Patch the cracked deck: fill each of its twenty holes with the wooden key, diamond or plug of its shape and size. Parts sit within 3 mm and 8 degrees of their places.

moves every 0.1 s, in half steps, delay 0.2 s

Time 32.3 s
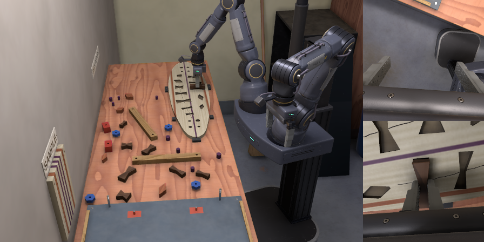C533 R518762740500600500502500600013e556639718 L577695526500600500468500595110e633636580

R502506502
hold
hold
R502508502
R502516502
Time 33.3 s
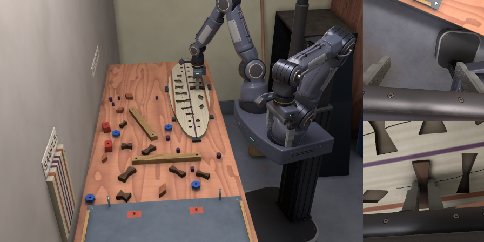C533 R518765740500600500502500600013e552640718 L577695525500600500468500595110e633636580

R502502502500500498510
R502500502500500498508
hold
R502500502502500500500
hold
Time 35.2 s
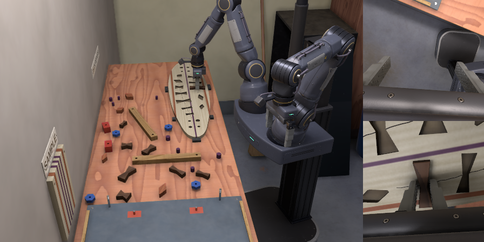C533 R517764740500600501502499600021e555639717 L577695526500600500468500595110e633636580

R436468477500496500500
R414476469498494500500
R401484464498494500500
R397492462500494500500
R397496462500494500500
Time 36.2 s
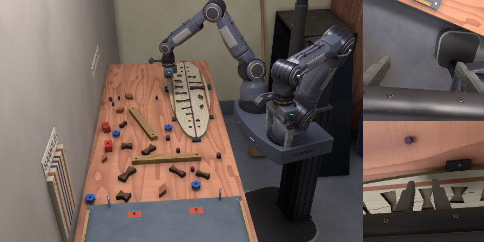C533 R475756724500600501494499600028e532649706 L577695526500600500468500595110e633636580

R458514485500498500500
R480512494
R494508498
R500502500
hold
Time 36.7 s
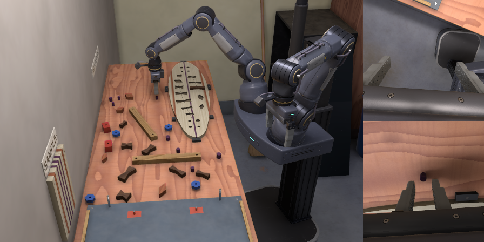C533 R463759720501600500491500600028e524655703 L577695526500600500468500595110e633636580

hold
R502504500
R504512500e494504492
R504526500500500502500
R504534500
R502528502
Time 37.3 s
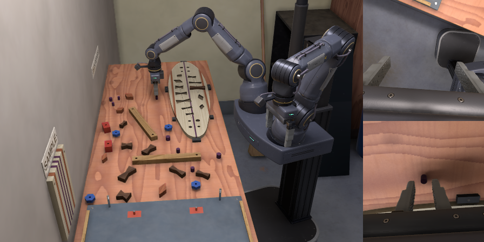C533 R463761720500600500491500600028e523656703 L577695526500600500468500595110e633636580

R502516502
R502506500
hold
hold
R502498500500498500472
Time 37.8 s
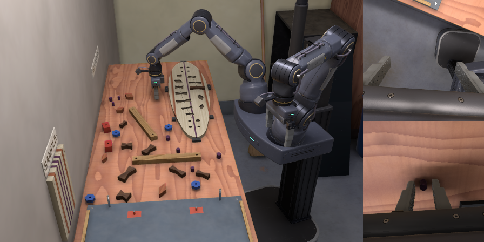C533 R463767720500600500491500600028e521658703 L577695526500600500468500595110e633636580

hold
R500498502500500500500
hold
R502500500
hold
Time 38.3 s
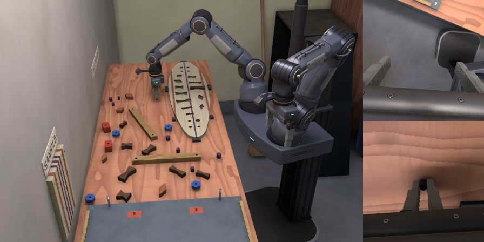C533 R463767720500600500491500600011e521658703 L577695526500600500468500595110e633636580

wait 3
R502494500
R504486500
R508470494
R514456482
R527448462
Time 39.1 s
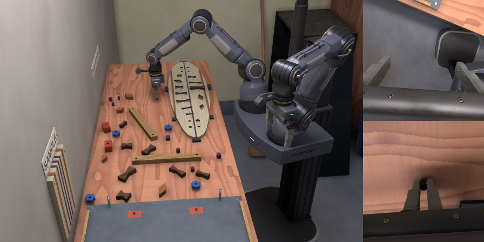C533 R463765720500600500491500600011e523656702 L577695526500600500468500595110e633636580

R543450445
R555460427
R563474415
R565486411
R567492409
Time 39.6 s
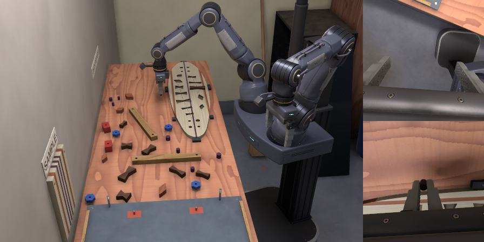C533 R471754709499600500491500600011e533647699 L577695526500600500468500595110e633636580

R569496409
R567498411
R567498409e540482469
R567500411
R567500413
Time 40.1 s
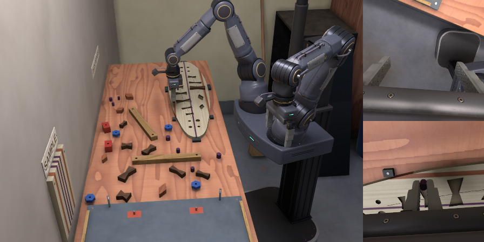C533 R490752683499600500491500600011e547639692 L577695526500600500468500595110e633636580

R569502409
R565504411
R565506413
R559512423
R551518433
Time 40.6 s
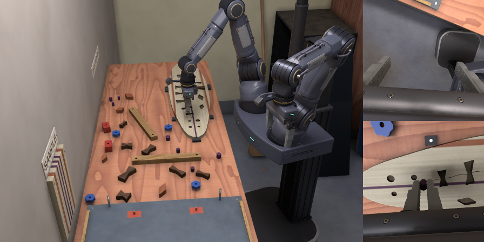C533 R507753660500600501491499600011e555637683 L577695525500600500468500595110e633636580

R535522457
R520522474
R508518490
R504510500
R502504502
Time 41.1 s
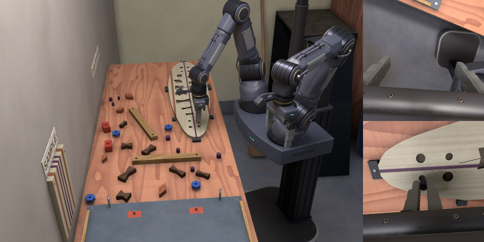C533 R516758647500600500491500600011e556638674 L577695525500600500468500595110e633636580

hold
hold
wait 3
R502498504
hold
R502500504
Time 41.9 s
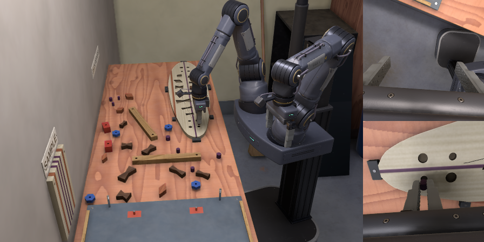C533 R516759647500600500491500600011e556639674 L577695525500600500468500595110e633636580

R502500504
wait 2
R502506502
R502512502
R502516502
R500514502
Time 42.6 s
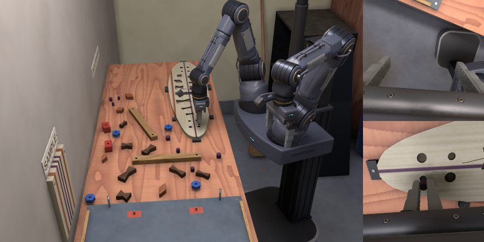C533 R517760647500600500491500600011e556639674 L577695525500600500468500595110e633636580

R500512502
R500512502
hold
hold
hold
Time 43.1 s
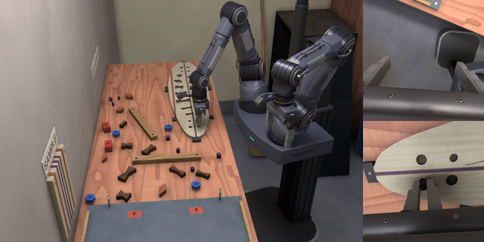C533 R516763647500600500491500600011e554640672 L577695525500600500468500595110e633636580

R500504502
R500498500
hold
hold
R502502502
R502504502
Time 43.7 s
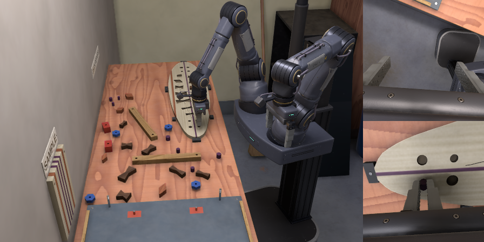C533 R516762647500600500491500600011e554640672 L577695525500600500468500595110e633636580

R502506502
R502506502
hold
R502502502
hold
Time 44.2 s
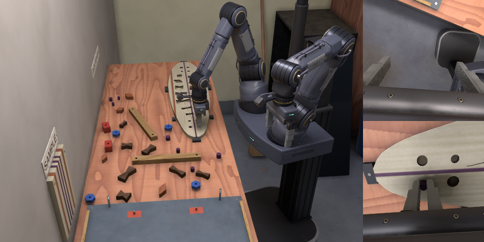C533 R516764647500600500491500600011e553640672 L577695525500600500468500595110e633636580

hold
R502508502
R502514502
R502516502
R502514502
R502516502
hold
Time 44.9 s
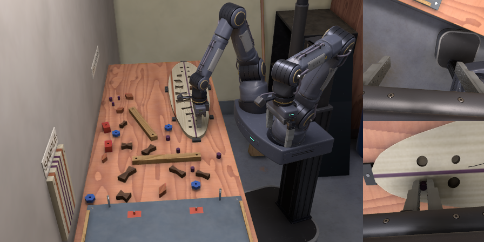C533 R516765647499600500491500600011e552641671 L577695525500600500468500595110e633636580

hold
R502508502
R502500502500502500510
R502498502500502500508
hold
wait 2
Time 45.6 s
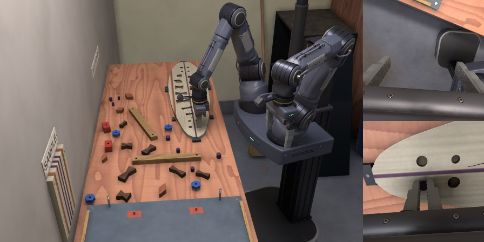C533 R516765647499600500491500600011e553641671 L577695525500600500468500595110e633636580

hold
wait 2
R500494502
R502488500
R504478494
R508468482500500500518
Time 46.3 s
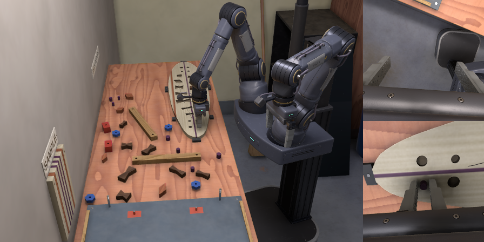C533 R516764647499600500491500600019e553640671 L577695525500600500468500595110e633636580

R517464458
R525468436
R533476416e535504459
R537484405
R540492399
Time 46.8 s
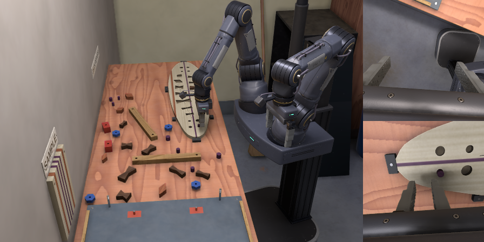C533 R521756634499600500491500600037e561639668 L577695525500600500468500595110e633636580

R538498399
R538500397
R538502399
R535506409498498500500
R531512420
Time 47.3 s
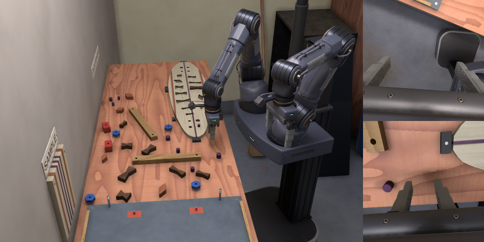C533 R531755607499600501491499600037e567644653 L577695525500600500468500595110e633636580

R523514440
R515514460
R508510480
R504506494
hold
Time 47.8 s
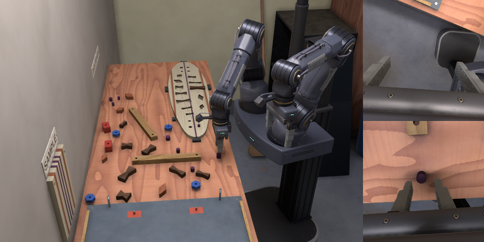C533 R536759593500600500491500600037e569650644 L577695525500600500468500595110e633636580

R500502504
hold
hold
R500504502500500498500
R500512502
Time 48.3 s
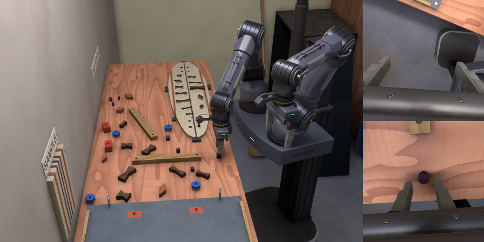C533 R536759593500600500491500600037e569651643 L577695525500600500468500595110e633636580

R500524504
R500532504
R500528502
R502518502
hold
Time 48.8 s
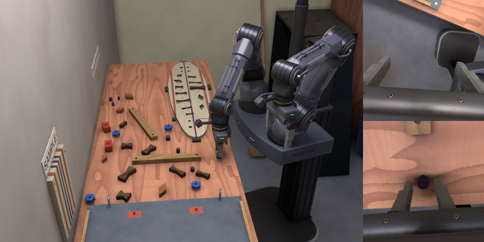C533 R535766593501600500491500600037e567653641 L577695525500600500468500595110e633636580

hold
R500498502
R500498502500500500472
hold
hold
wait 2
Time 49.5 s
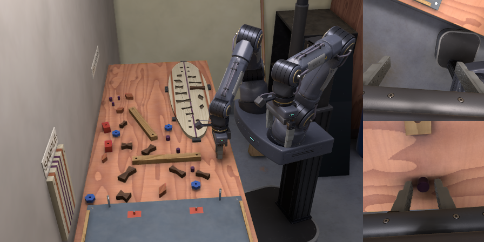C533 R535766593501600500491500600037e567654640 L577695525500600500468500595110e633636580

hold
hold
hold
R502494502
R500486504
R498468512
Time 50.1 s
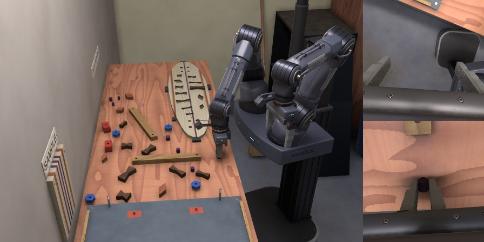C533 R536766593501600500491500600018e567654640 L577695525500600500468500595110e633636580

R494454526
R487448550
R481450574e505460558
R475462594
R472476606
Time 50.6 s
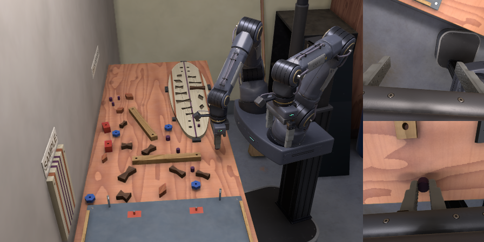C533 R533756602500600500491500600018e568646650 L577695525500600500468500595110e633636580

R470488610
R468494614
R468498614
R470500612
R470502610
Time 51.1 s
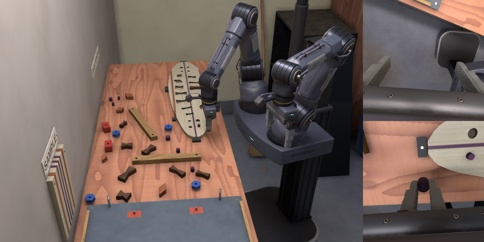C533 R525753630501600500491500600018e564638669 L577695525500600500468500595110e633636580

R470506608
R472512600
R477518586
R485522562
R491524536
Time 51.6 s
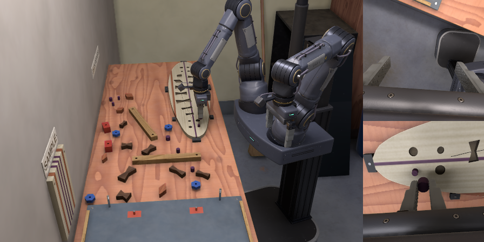C533 R517755656501600500491500600018e558636683 L577695525500600500468500595110e633636580

R498518516
R500512506
hold
hold
hold
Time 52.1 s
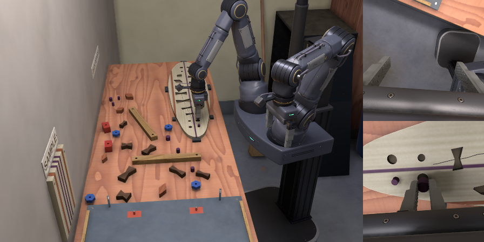C533 R516759660501600500491500600018e555637683 L577695525500600500468500595110e633636580

R500506500
R500514500
R500516502
R502514502
R502512502
R502510502
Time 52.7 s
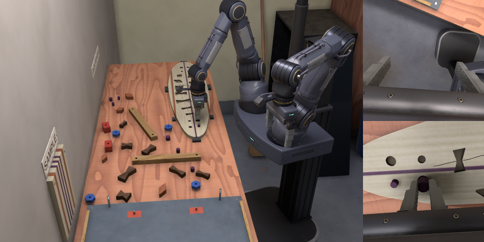C533 R515762660501600500491500600018e553638681 L577695525500600500468500595110e633636580

R502508502
hold
hold
hold
R502506504
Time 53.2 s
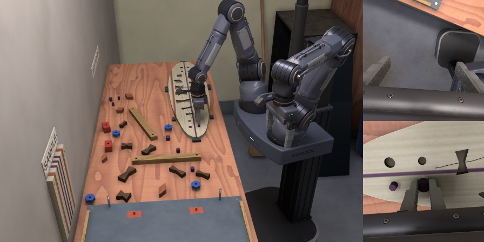C533 R515764660500600500491500600018e552639680 L577695525500600500468500595110e633636580

R502512504
R502516504
R502514502
R502516502
hold
hold
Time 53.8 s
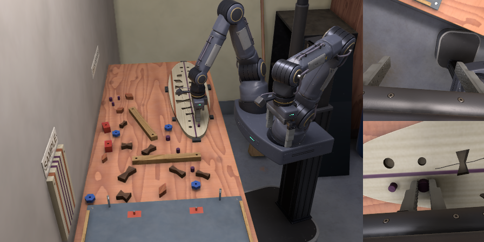C533 R515765660500600500491500600018e551639679 L577695525500600500468500595110e633636580

R502506502
R502500502500500500510
R502498502500500500509
hold
hold
hold
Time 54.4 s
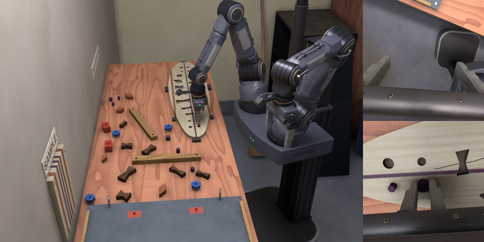C533 R515765660500600500491500600018e551639679 L577695525500600500468500595110e633636580

R502498502
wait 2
R502494502
R500486500
R492474492500496500500
R480466482500492500513
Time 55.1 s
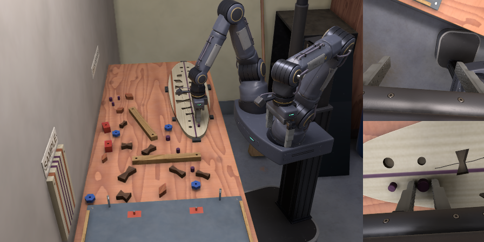C533 R516764660500600500491500600027e552639680 L577695525500600500468500595110e633636580

R461464461500482500500e498502486
R441468441500474500500
R427478425500468500500
R419490421500464500500
R417494417500462500500
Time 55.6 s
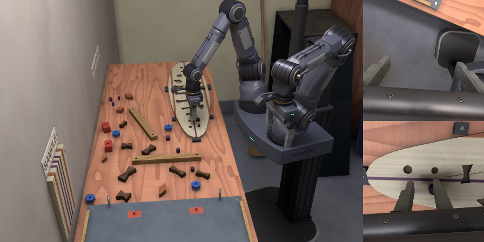C533 R506756650500600500477500597040e550640676 L577695525500600500468500595110e633636580

R417496419498464500500
R417498417498464502500
R417500419498464502500
R417500417500462502500
R417502419500464500500
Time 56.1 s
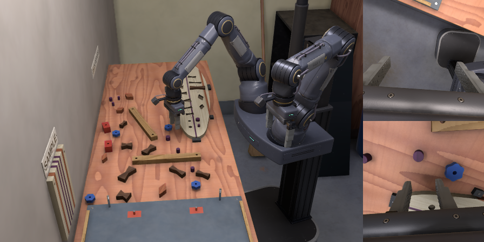C533 R484755628500600501446500584040e535653663 L577695525500600500468500595110e633636580

R419506421498464500500
R425510427498468502500
R443512445498476502500
R461514461498484502500
R478510482498492502500
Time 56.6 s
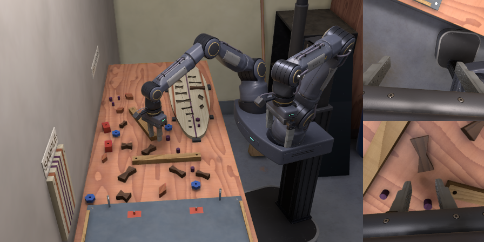C533 R466757610501600501425500566040e524670654 L577695525500600500468500595110e633636580

R490506492498496502500
hold
R500500502
hold
R502498502
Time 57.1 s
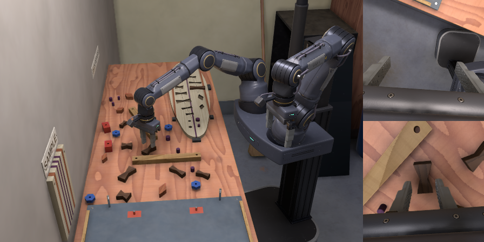C533 R460759604500600500420500560040e520680650 L577695525500600500468500595110e633636581

R502498502
R502504502
R500512502
R500524504
R502532504
R502530504
R502518502
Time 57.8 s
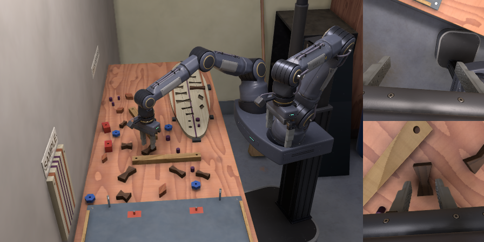C533 R460763604500600500420500560040e519681650 L577695525500600500468500595110e633636580

hold
hold
hold
R500498502500500500469
hold
hold
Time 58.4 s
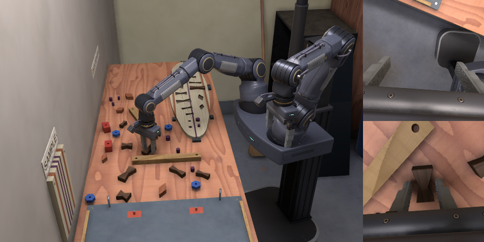C533 R460766604500600500420500560040e519683650 L577695525500600500468500595110e633636580

hold
hold
hold
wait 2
R502494504
R502486506
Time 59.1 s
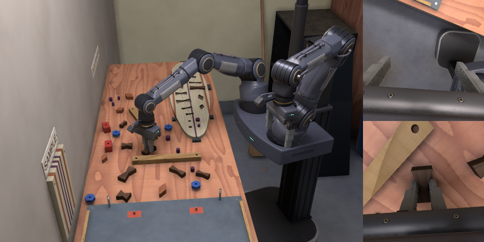C533 R460766604500600500420500560019e519683650 L577695525500600500468500595110e633636580

R506468512
R510454524500504500500
R515446550500510500500
R521450574500514500500
R527460592500518500500e531422550
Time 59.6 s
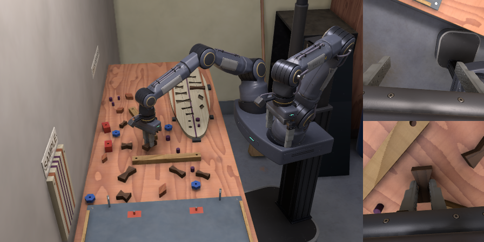C533 R461760607500600500421500561019e520678652 L577695525500600500468500595110e633636580

R530476602500520500500
R532486609500522500500
R532492615500524500500
R534496613500522498500
R534498613502522498500
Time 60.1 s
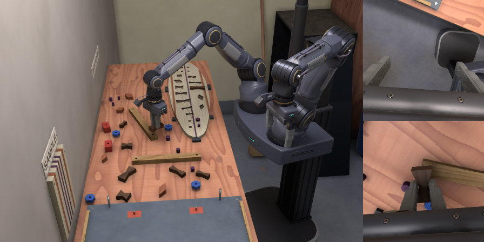C533 R469752635499600499434500575019e529656669 L577695525500600500468500595110e633636580

R532498611502522500500
R532498611500522500500
R534498613500522500500
R534498613500522500500
R532498611500522500500
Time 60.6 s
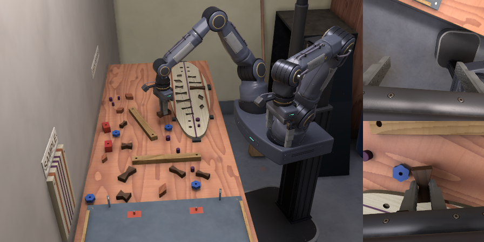C533 R477752664500600500451500587019e536646685 L577695525500600500468500595110e633636580

R532500613500522498500
R532500613502522498500
R532498611502522500500
R532498609500522500500
R534500613500522500500e525490540
